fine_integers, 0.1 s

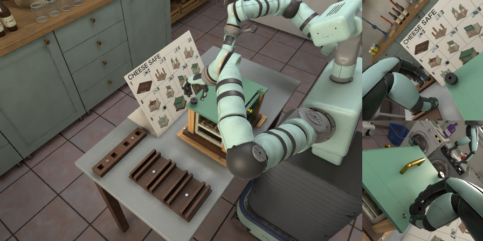R 482 38 243, 0 0 -100, -17 99 0, 20, tips 12 23 104, 21 56 105, 5 55 105. L 455 299 278, 0 0 -100, -99 -15 0, 34, tips 13 -16 104, 20 -62 105, 6 -63 105. Base. Camera 92 860 917, 40 -52 -76, -80 -60 0
48238,3787,24343,2609,-31263,38,2002,1224,2260,10406,2058,5569,10544,500,5476,10511,45535,29905,27772,-23834,20450,49,3393,1302,-1604,10442,2018,-6228,10495,574,-6285,10548,0,0,0

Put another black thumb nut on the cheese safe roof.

48241,3816,23846,2600,-31259,-56,475,1323,3183,10198,1962,5042,10440,493,5057,10330,45521,29930,27772,-23828,20446,61,3444,1308,-1611,10443,2021,-6232,10492,575,-6346,10552,10,-7,0
